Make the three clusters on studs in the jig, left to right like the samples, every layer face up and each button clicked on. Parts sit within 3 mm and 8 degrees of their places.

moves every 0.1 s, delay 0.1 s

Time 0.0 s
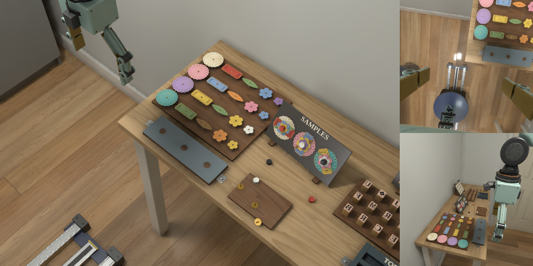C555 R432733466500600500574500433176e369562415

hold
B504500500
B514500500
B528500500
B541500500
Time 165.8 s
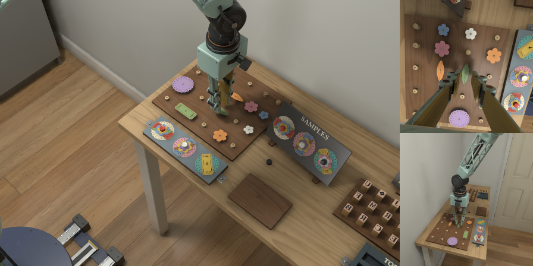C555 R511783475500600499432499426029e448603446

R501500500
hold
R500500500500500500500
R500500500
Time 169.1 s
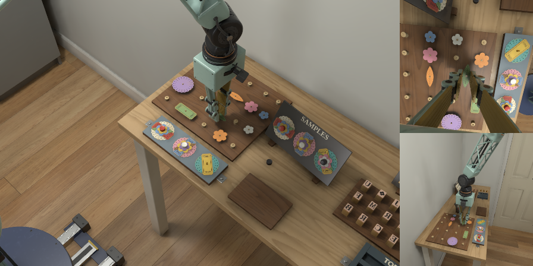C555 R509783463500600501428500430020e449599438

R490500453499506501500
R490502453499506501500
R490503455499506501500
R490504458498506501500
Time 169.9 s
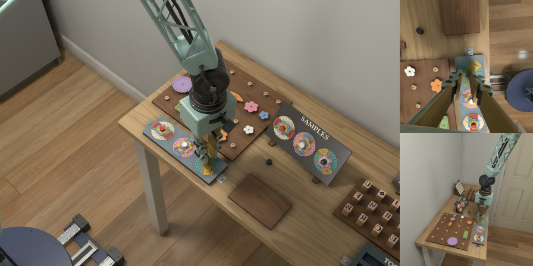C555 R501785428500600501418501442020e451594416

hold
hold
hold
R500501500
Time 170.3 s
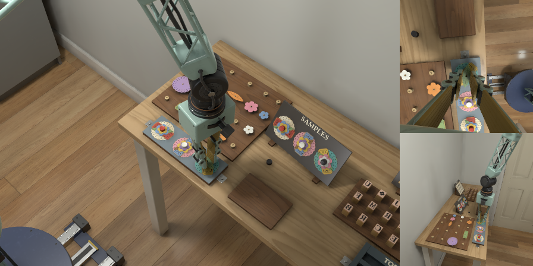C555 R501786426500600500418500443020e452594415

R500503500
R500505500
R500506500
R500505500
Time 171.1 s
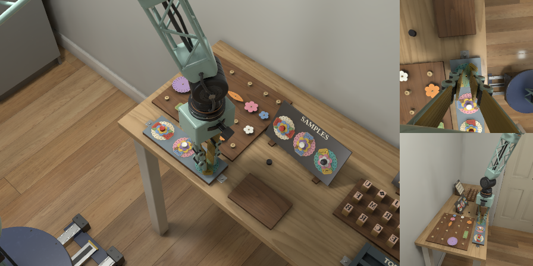C555 R501788426500600500418500443020e453596416

hold
hold
R500500500500500500510
R500500500500500500506
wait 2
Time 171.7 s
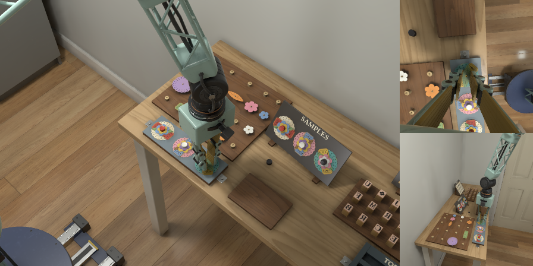C555 R501789426500600500418500443020e453596416

hold
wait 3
R500496500
R500492500
R500487500
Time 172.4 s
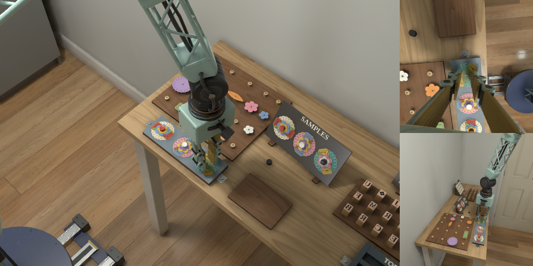C555 R501788426500600500418500443026e453596416

R502485502500500500522
R506488509500499501500
R512495518500498501500
R519500528499497500500
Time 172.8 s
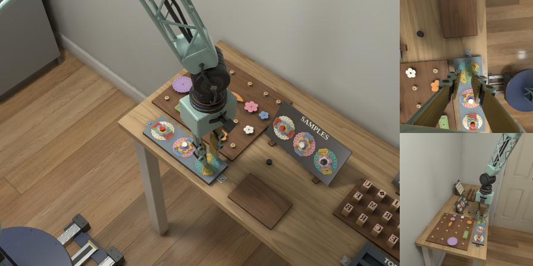C555 R502782429500600501418500443035e450592416

R524500535500495500500
R527500540500495500500
R529500541500495499500
R527500542501495499500
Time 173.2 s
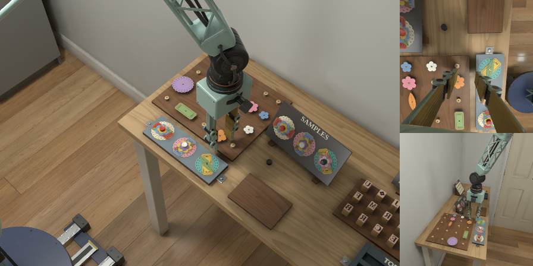C555 R512782443499600499422499437048e452597424

R527500541501495499500
R529500541501495499500
R528501542501494499500
R527500540501495498500
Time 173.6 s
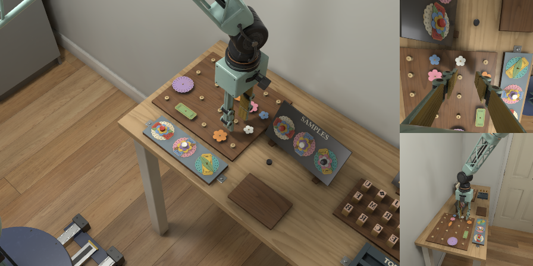C555 R524782461498600499427498432048e454606434

R525501537502495498500
R521500531502496498500
R516500522501497498500
R510500514
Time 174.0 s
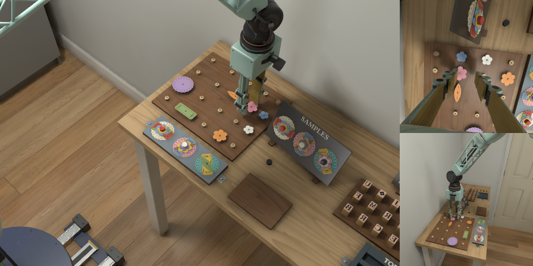C555 R534782475499600499432498427048e456615443

R504501507501499499500
hold
R501500500
hold
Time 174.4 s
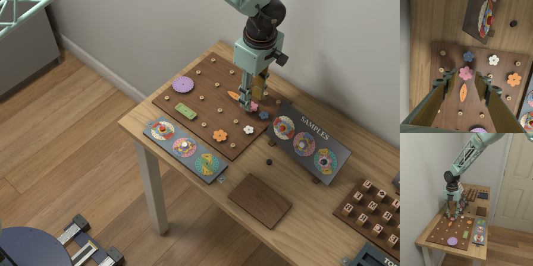C555 R535782478499600499433499426048e457617445

hold
R500502500
R500504500
R500508500
R500510499
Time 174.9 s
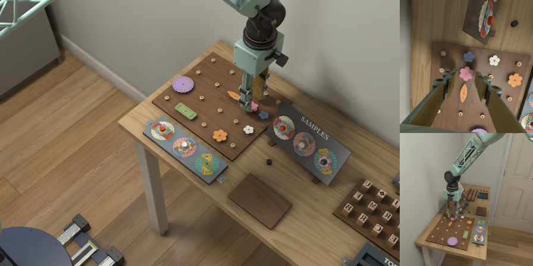C555 R536783478500600500433500426048e457617445

R500511499
R500510500
R499507501
R500505500
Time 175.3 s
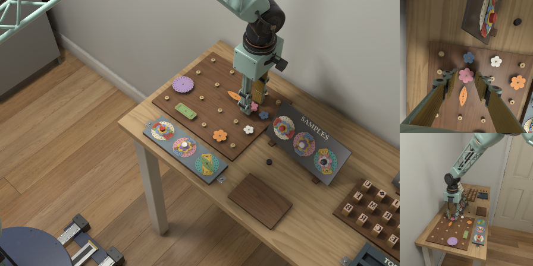C555 R536787478500600500433499426048e459620445

R500502500
hold
R500500500501500500489
hold
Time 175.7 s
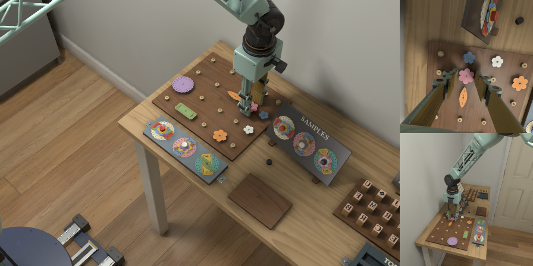C555 R536789478500600500433499426048e459621445

R500500500500500500500
hold
hold
hold
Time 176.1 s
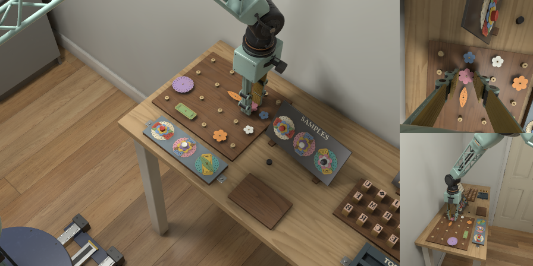C555 R536789478500600500433500426039e459621445

R500500500500500500496
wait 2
R500496500
R500491499
R499486499
R498485498
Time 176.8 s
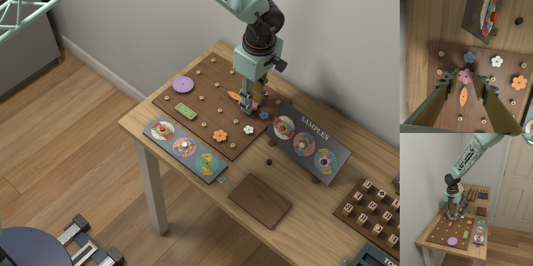C555 R536787478500600500433500426039e458619445

R494489491500501500500
R489494483500502500500
R482499472500503501500
R476500465500503501500
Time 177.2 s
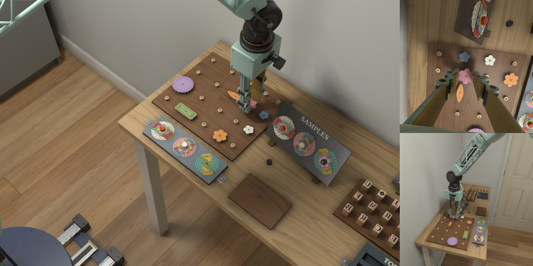C555 R533782474501600500432501427039e456614442

R473499460500504501500
R472499459499504501500
R472500459499504502500
R472500459498504502500
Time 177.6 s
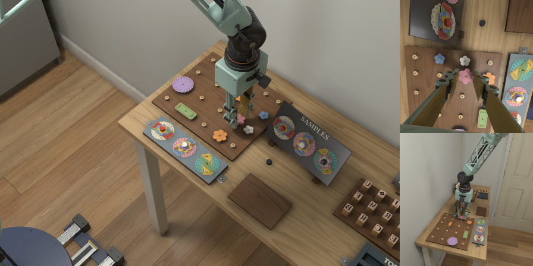C555 R523782458501600501428502431039e454604433

R472500459499504502500
R472501459499504501500
R473503460499504501500
R474506463498503502500
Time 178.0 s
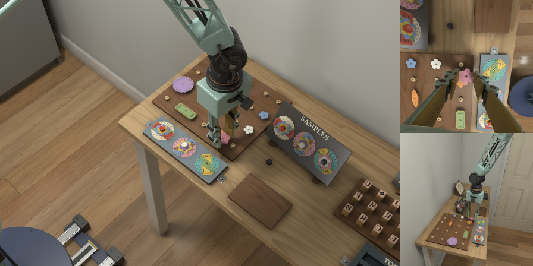C555 R511782441501600501424502435039e451596424

R480507470498503502500
R485507477
R491505486499501501500
R495503493
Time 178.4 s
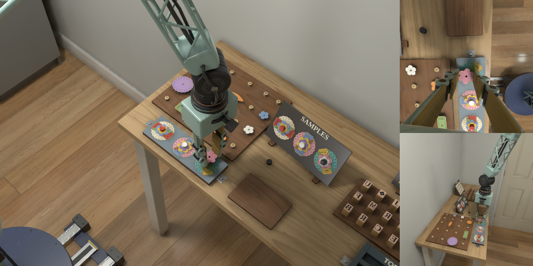C555 R502785428501600501421501439039e451594416

hold
hold
hold
hold
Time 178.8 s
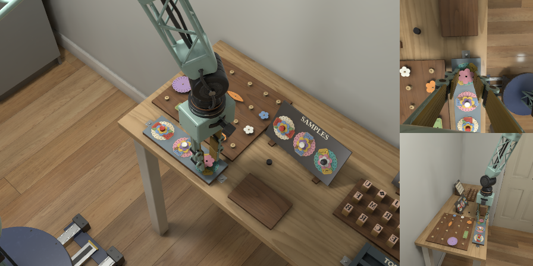C555 R501786426500600500421500439039e452594416

R500501500
R500503499500501500500
R500505499
R500505500
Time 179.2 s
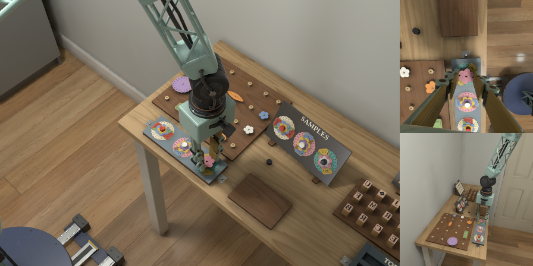C555 R501787426500600500420500439039e452595416

R500504500
R500503500
R501502500
hold
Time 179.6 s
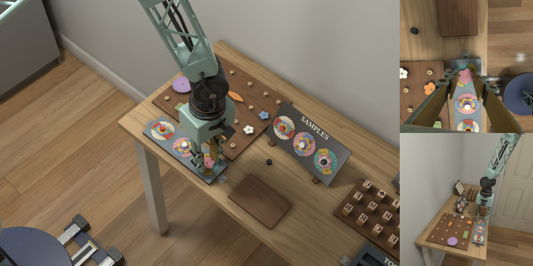C555 R501788426500600500420500439039e453596416

R500500500
hold
hold
hold
R500500500500500500510
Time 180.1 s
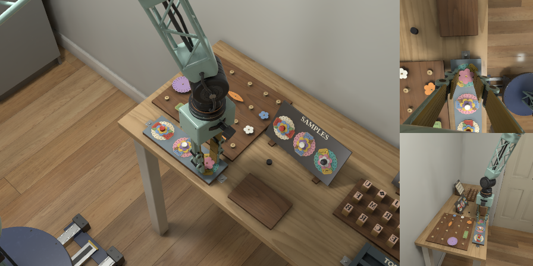C555 R501788426500600500420500439039e453596416

R500500500500500500505
hold
hold
hold
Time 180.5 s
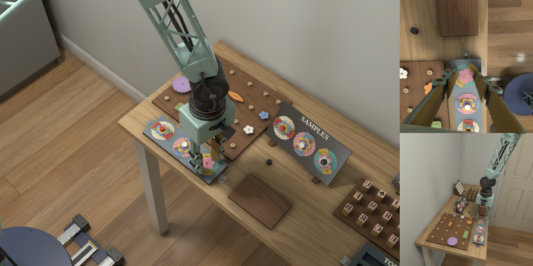C555 R501788426500600500420500439045e453596416

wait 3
R500497500
R500492500
R501487500
R502485502500500500493
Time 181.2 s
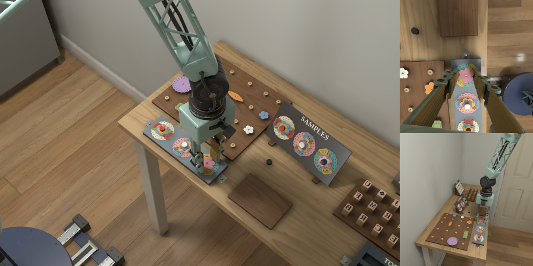C555 R501787426500600500420500439044e452595416

R508489508500501500500
R516495515500502500500
R526500524500503501500
R533501531500504500500
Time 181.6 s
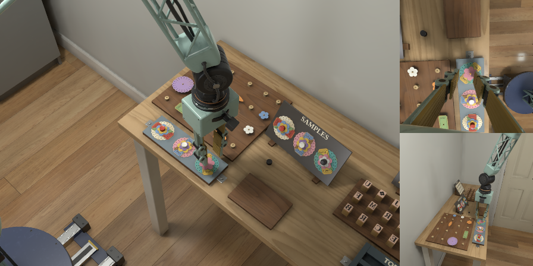C555 R504782429500600500420500440037e451593417

R537500535500504499500
R538500536500505499500
R537500535501505499500
R535501533501504499500
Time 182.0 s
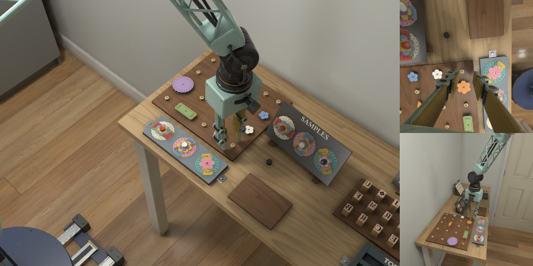C555 R519782443499600499416498446037e454601425

R529500526501503498500
R522501520501503498500
R513501512
R506500506
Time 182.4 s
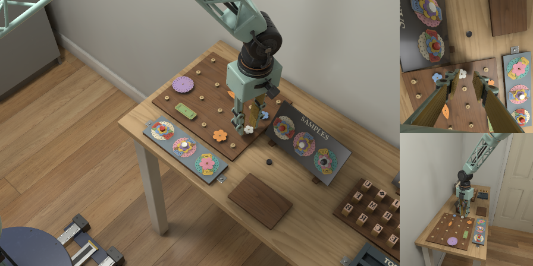C555 R531782454498600499413498450037e458609431

hold
R500500500
hold
hold
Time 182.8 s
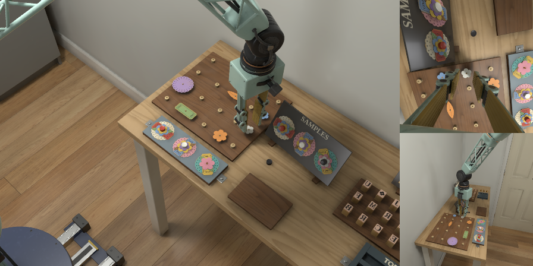C555 R532782456499600500413499451037e458610432

R500502500
R501504500
R500508500
R500511500
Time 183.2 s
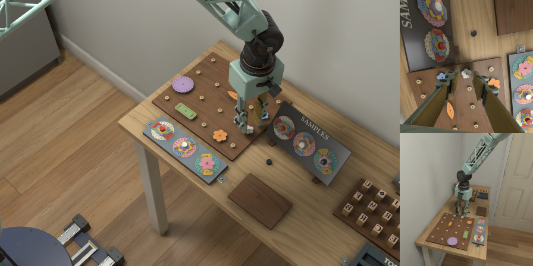C555 R533783456500600500413500451037e458610432

R500512500
R500510500
R500506500
R500504500
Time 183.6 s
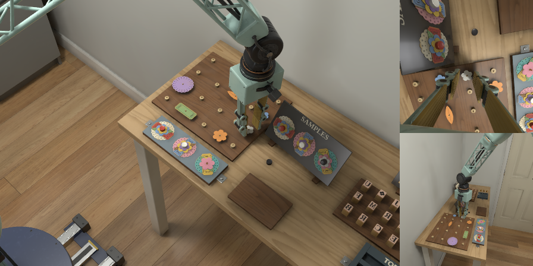C555 R533788456499600500413499451037e460614432

hold
hold
R500500500500500500488
hold
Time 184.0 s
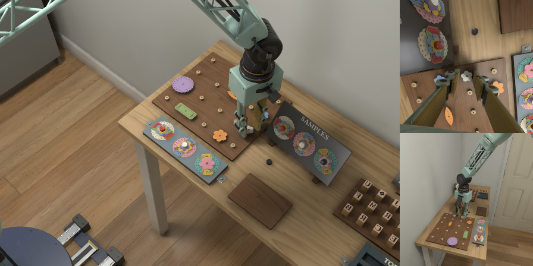C555 R533789456500600500413500451037e460614432

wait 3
R500500500500500500496
hold
hold
R500496500
R500491499
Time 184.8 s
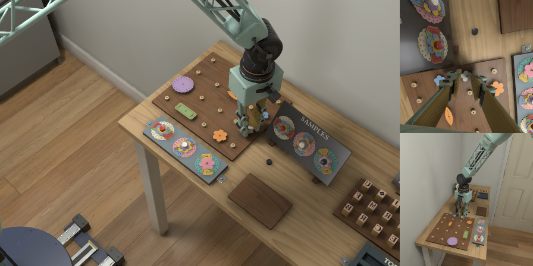C555 R533789456500600500413500451028e460614432

R499486499
R498485498500501500500
R492488493500503500500
R484494485500505500500
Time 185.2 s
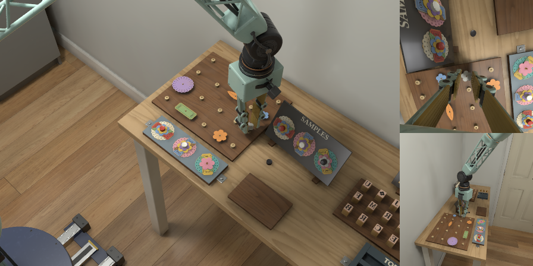C555 R532783455500600500412500452028e458610431

R474499476500509500500
R467499469500512501500
R463500466500512501500
R463501465500512502500
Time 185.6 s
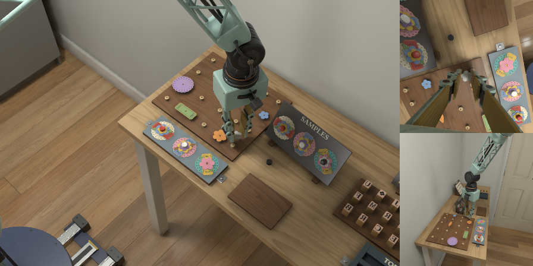C555 R521783445502600501407502464028e455603426

R463503466499513502500
R466505468499512502500
R472507474499510502500
R479507480499507502500
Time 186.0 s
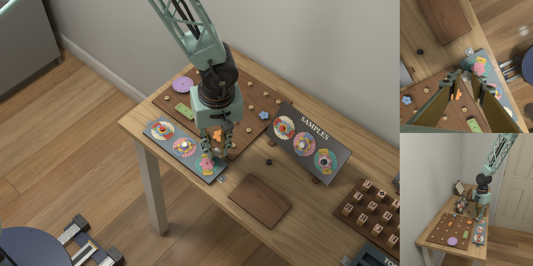C555 R506784431502600501402502481028e452595418

R487505488499504502500
R493503494499502501500
hold
hold
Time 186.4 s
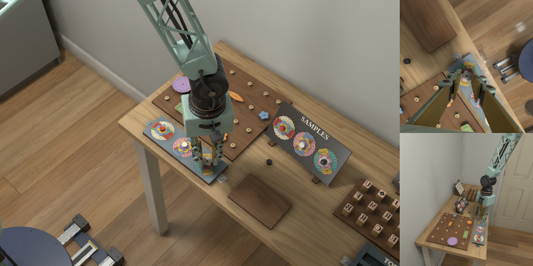C555 R501786426500600501401500487028e452594415

hold
hold
R500501500
R500502500
R500503500
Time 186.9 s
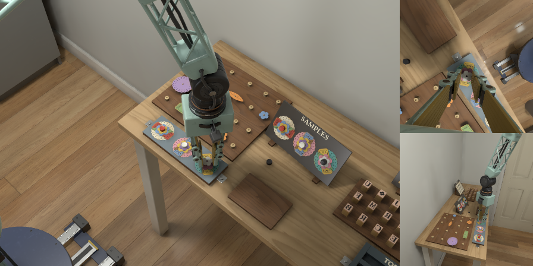C555 R501786426500600500401500487028e452594416

R500503500
R500503500
R500502500
R500501500
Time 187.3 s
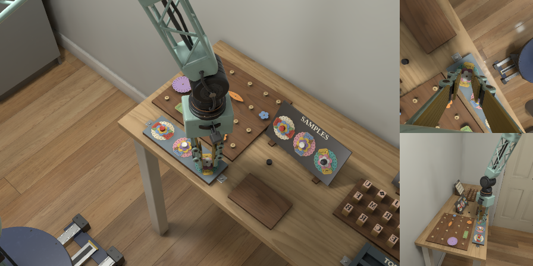C555 R501787426500600500401500487028e453595416

R500501500
hold
hold
hold
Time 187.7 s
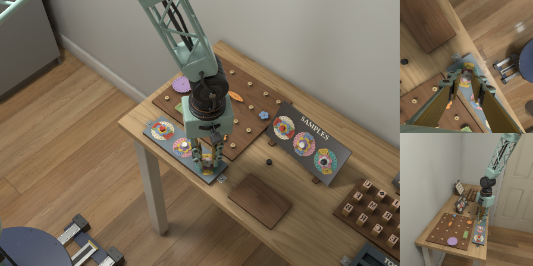C555 R501788426500600500401500487028e453596416

R500500500500500500510
R500500500500500500505
hold
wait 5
R500496500
